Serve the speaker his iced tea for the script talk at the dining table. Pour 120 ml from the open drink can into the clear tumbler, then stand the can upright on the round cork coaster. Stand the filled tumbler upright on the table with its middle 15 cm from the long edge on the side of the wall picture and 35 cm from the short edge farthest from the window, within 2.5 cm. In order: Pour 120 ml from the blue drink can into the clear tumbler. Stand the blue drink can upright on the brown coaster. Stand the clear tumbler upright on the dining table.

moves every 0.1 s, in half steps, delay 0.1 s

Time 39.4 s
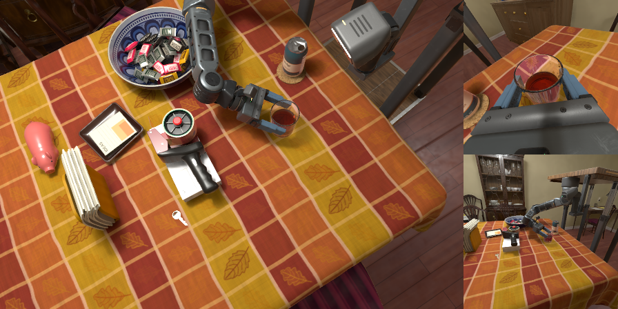C569 R531709356590538476474500403076e476681460

R500484500
hold
R502496501
hold
hold
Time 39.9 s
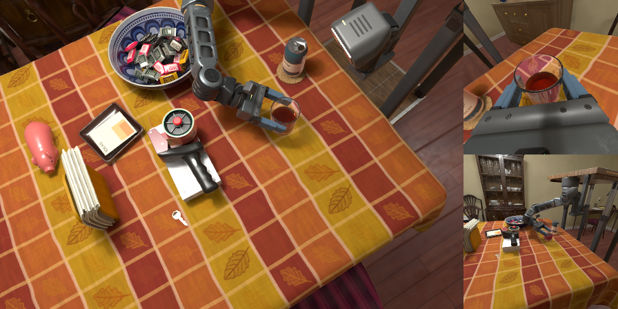C569 R531706356590537476474500403076e475680460

R502496494
R505496484500502500500
R512496469500506500500
R516494454500508500500
R521494438498510499500
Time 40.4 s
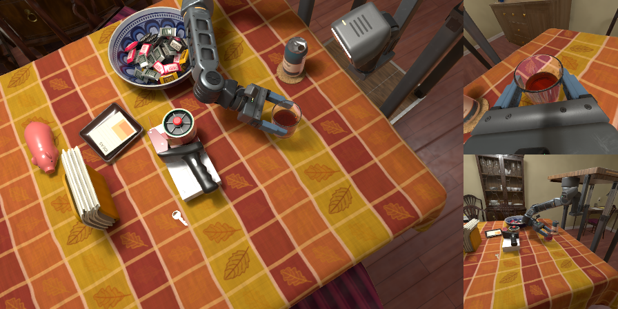C569 R532706352589538475473500404076e474680457

R523496424498514499500e487506445
R525496418501514498500
R526494417500514500500
R526494414500516500500
R526494414498516499500
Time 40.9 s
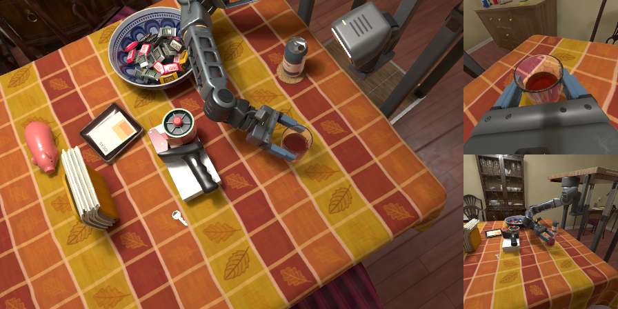C569 R538706332586537465463500407076e471682441

R525494416498514499500
R525494416500514500500e494492427
R525494416500516500500e493484424
R524496417500516500500e497486429
R524496423500514500500e501488430
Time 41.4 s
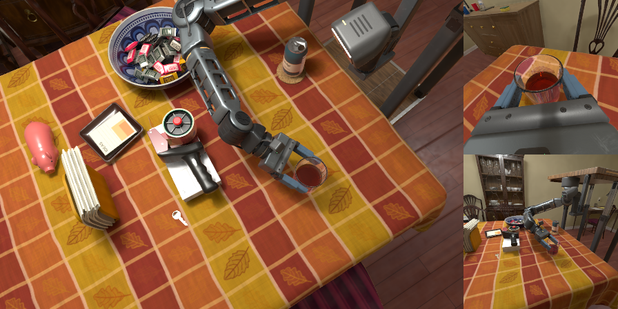C569 R545706309581538454451500413076e469681422

R521496433498512499500e503486437
R515500448498510499500e504490452
R509508462500508500500e507502468
R506518476e509514482
R504524488e510520490
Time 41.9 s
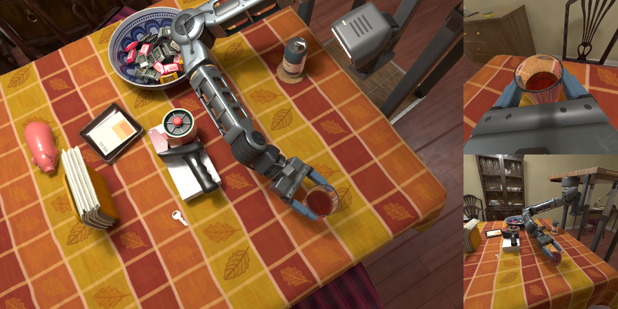C569 R549707293576537446442500418076e470678407

R501522496
R502516501500502500518
hold
R500500503
hold
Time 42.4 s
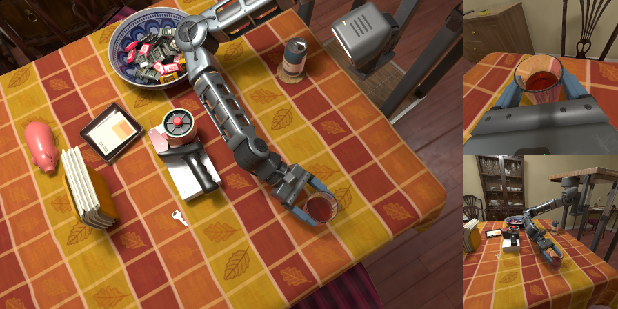C569 R550713291575538446441500419076e471682406

hold
hold
hold
R502496501
hold
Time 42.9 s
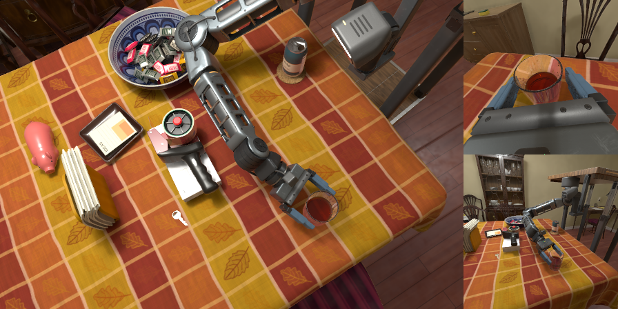C569 R550713291575538445441500419094e471682406

hold
hold
R494494505
R485488513
R472482524
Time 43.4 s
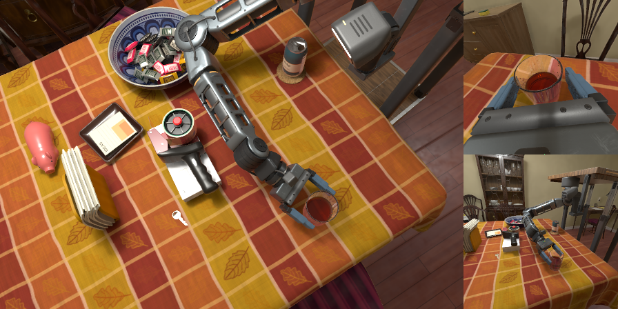C569 R549713291575538445441500419094e471682407

R462476529
R454468533
R456460534
R460454532e488478539
R465452529e488474531
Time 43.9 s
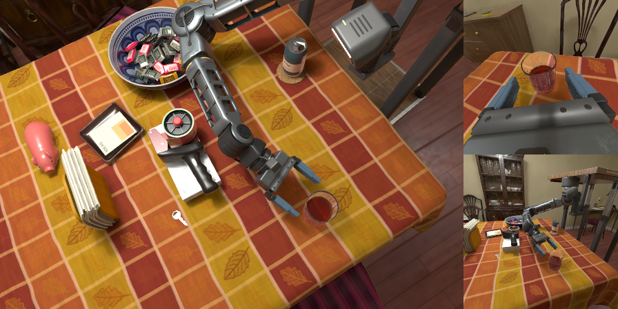C569 R539706299575538445441500419094e469680417

R474462520e492480524
R485474513500498500500
hold
hold
hold
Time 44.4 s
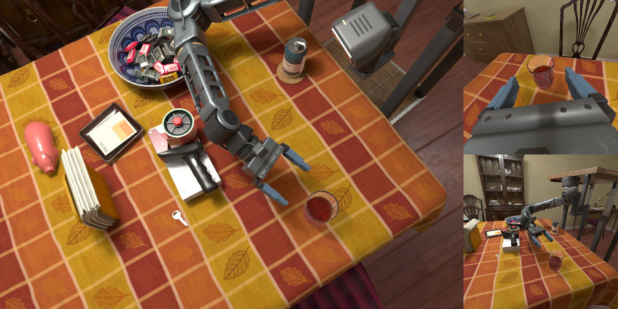C569 R533698303575537446442500419094e467676423

R502496501
hold
hold
R502498501
hold
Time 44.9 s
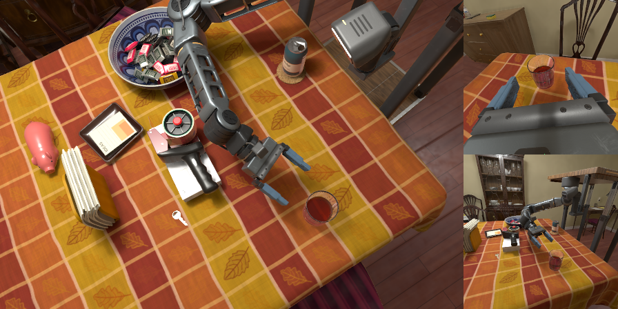C569 R533698303575537446442500419094e467676423

hold
hold
hold
hold
hold
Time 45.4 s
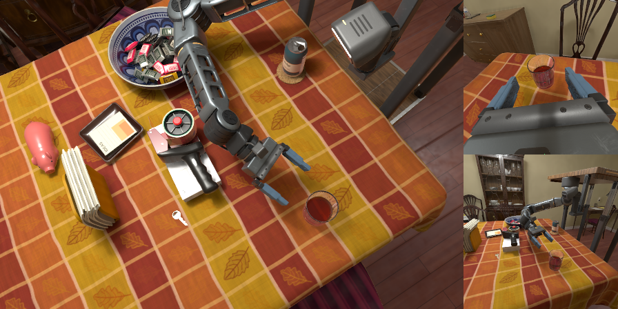C569 R533698303575537446442500419094e467676423

hold
hold
hold
hold
hold
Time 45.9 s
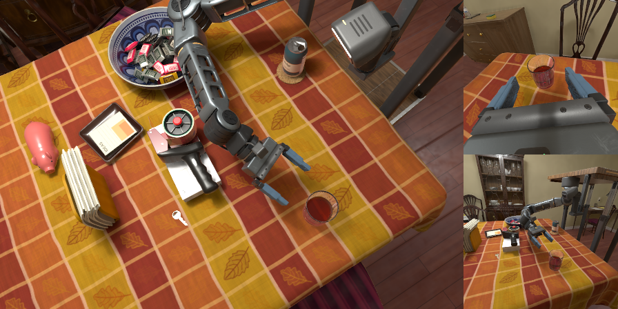C569 R533698303575537446442500419094e467676423

done
